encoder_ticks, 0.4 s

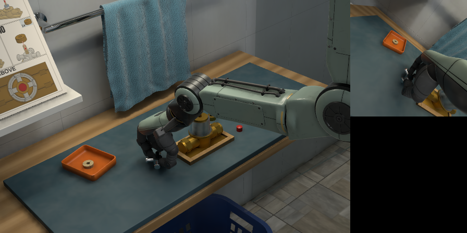R joints 10 -10 92 -7 -46 11, 495 -71 34, 0 0 -100, 95 -31 0, 7, tips 22 36 128, 24 73 130, 8 52 85, -13 49 75. Torso joints 786. Camera -98 792 814, 45 -72 -53, -87 -50 -6
2163,1932,3097,1973,1529,2173,7,22,36,128,24,73,130,8,52,85,-13,49,75,786

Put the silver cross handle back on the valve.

2184,1907,3244,1907,1392,2288,0,22,41,127,25,68,129,8,52,78,-13,50,70,786
